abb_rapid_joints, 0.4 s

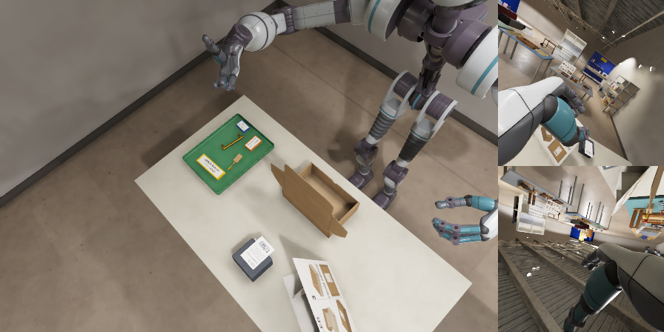R joints 33 57 2 115 -52 20 -30, 697 -374 1460, 56 19 81, 42 78 -47, 119, tips 21 -14 152, 30 130 154, 6 130 154. L joints 12 56 33 131 75 -60 76, 563 375 1340, 45 -81 -38, -89 -46 -6, 32, tips 21 -32 153, 30 -84 155, 6 -85 154. Torso joints 540. Base. Camera 1093 352 2291, -25 -41 -88, -74 67 -10
T_ROB_R: MoveAbsJ [32.6,57.3,1.5,114.5,-51.5,19.6,-30.1], vmax, fine, tool0;
T_ROB_R: g_MoveTo 119.0;
T_ROB_R: Set_thumb [21.3,-13.6,151.9];
T_ROB_R: Set_index [29.9,129.7,153.6];
T_ROB_R: Set_middle [5.8,130.3,154.5];
T_ROB_L: MoveAbsJ [12.2,55.6,32.6,131.1,74.8,-59.8,76.2], vmax, fine, tool0;
T_ROB_L: g_MoveTo 32.1;
T_ROB_L: Set_thumb [21.2,-31.7,152.8];
T_ROB_L: Set_index [29.7,-83.7,154.6];
T_ROB_L: Set_middle [5.9,-84.6,154.3];
Set_torso [539.7];
Set_base [0.0,0.0,0.0];

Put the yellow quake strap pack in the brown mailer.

T_ROB_R: MoveAbsJ [30.9,53.7,-0.7,108.3,-29.8,4.1,-30.6], vmax, fine, tool0;
T_ROB_R: Set_thumb [21.2,-13.5,151.9];
T_ROB_R: Set_index [30.0,129.5,153.6];
T_ROB_R: Set_middle [5.7,130.2,154.5];
T_ROB_L: MoveAbsJ [12.3,55.6,32.6,131.1,74.8,-59.8,76.2], vmax, fine, tool0;
T_ROB_L: g_MoveTo 32.4;
T_ROB_L: Set_thumb [20.9,-31.4,152.8];
T_ROB_L: Set_index [29.7,-84.0,154.7];
T_ROB_L: Set_middle [6.0,-84.7,154.3];
Set_base [0.0,0.1,0.0];
